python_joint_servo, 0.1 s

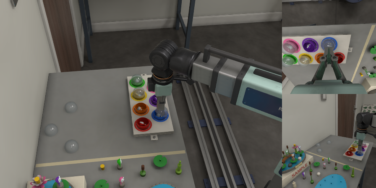R joints 79 88 44 45 0 -88 -38, 151 -539 66, 0 0 -100, 65 76 0, 0. Torso joints 625. Base. Camera 720 -101 861, -51 -48 -72, -68 73 0
arm.servo_j([1.385, 1.533, 0.044, 0.045, -0.002, -1.530, -0.672])
arm.gripper.move(0.000)
torso.move(0.625)
base.move(0.000, 0.000, 0.000)

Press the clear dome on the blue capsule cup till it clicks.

arm.servo_j([1.385, 1.516, 0.045, 0.045, -0.002, -1.514, -0.672])
